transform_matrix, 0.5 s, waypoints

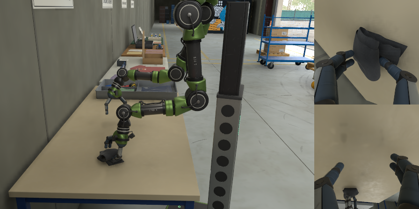R 578 -77 927, -16 17 -97, -72 -69 0, 110, tips 0 -64 145, 12 63 147, -12 63 147. L 419 318 863, 55 -14 -83, -66 53 -53, 58, tips 0 38 145, 12 -37 147, -12 -36 146. Base. Camera -188 1463 1556, 29 -90 -32, -95 -31 2
right matrix: 0.670 -0.724 -0.164 0.578 -0.704 -0.690 0.169 -0.077 -0.235 0.003 -0.972 0.927; gripper: 0.110; thumb: 0.000 -0.064 0.145; index: 0.012 0.063 0.147; middle: -0.012 0.063 0.147
left matrix: -0.512 -0.662 0.548 0.419 -0.835 0.533 -0.137 0.318 -0.201 -0.528 -0.825 0.863; gripper: 0.058; thumb: 0.000 0.038 0.145; index: 0.012 -0.037 0.147; middle: -0.012 -0.036 0.146
base: 0.000 0.000 0.000

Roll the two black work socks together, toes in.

right matrix: 0.670 -0.724 -0.165 0.578 -0.704 -0.690 0.168 -0.077 -0.235 0.003 -0.972 0.927
left matrix: -0.609 -0.791 0.060 0.383 -0.793 0.607 -0.042 0.352 -0.003 -0.073 -0.997 0.865; gripper: 0.057; thumb: 0.000 0.037 0.145; index: 0.012 -0.036 0.147; middle: -0.012 -0.036 0.147
